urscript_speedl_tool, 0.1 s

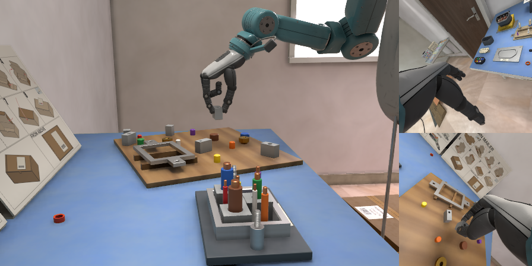R 42 157 923, 1 100 0, -99 1 -12, 5, tips 15 33 124, 15 61 126, 7 44 64. L 442 19 4, 0 100 0, 49 0 87, 96, tips 15 12 123, 21 -106 124, 4 -106 125. Base. Camera 267, 0 23 97, 100 2 0

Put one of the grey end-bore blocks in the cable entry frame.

speedl(in_tool([0.309, 0.037, -0.022, 0.08, -0.02, 0.04]), a=5) # right
rq_move(255) # right
set_thumb([0.000, 0.000, 0.000]) # right
set_index([0.000, 0.000, 0.000]) # right
set_middle([0.000, 0.000, 0.000]) # right
speedl(in_tool([0.000, 0.000, 0.000, 0.00, 0.00, 0.00]), a=5) # left
rq_move(0) # left
set_thumb([0.000, 0.000, 0.000]) # left
set_index([0.000, 0.000, 0.000]) # left
set_middle([0.000, 0.000, 0.000]) # left
set_base([0.000, 0.000, 0.00])
